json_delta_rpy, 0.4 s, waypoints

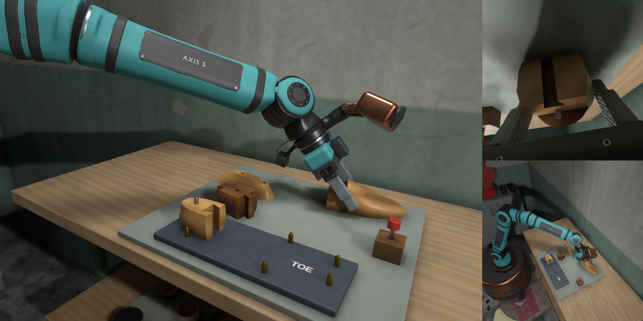R 977 -58 880, 54 -34 -77, 53 85 0, 73. Base. Camera 616 -585 1156, 23 92 -33, 97 -23 3

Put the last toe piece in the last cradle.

{"arm": {"position": {"x": 0.3, "y": 0.0, "z": 9.7}, "rotation": {"roll": -0.3, "pitch": 0.0, "yaw": 0.0}, "grip": 0.58}, "base": {"forward": -0.3, "left": 0.1, "turn_left": 0.0}}
